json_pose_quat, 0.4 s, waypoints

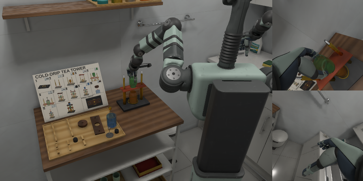R 418 -238 428, 0 0 -100, 100 0 0, 81, tips 13 -10 103, 18 89 104, 3 90 105, -11 90 102. L 496 393 202, 1 -2 -100, -91 -41 0, 47, tips 13 -9 105, 20 -70 105, 5 -69 105, -8 -36 47. Base. Camera -768 360 879, 85 1 -52, 1 -100 0
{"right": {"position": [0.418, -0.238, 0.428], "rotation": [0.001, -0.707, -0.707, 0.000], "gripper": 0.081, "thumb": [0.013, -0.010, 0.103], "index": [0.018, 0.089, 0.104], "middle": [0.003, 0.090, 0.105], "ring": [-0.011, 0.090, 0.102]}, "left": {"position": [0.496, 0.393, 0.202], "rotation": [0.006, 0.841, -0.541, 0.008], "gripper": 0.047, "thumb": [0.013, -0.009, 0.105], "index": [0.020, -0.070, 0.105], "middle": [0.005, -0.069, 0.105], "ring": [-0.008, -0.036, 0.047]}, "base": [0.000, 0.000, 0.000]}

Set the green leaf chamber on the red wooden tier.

{"left": {"position": [0.496, 0.393, 0.183], "gripper": 0.033, "thumb": [0.014, -0.027, 0.102], "index": [0.019, -0.060, 0.104], "middle": [0.005, -0.060, 0.103]}}
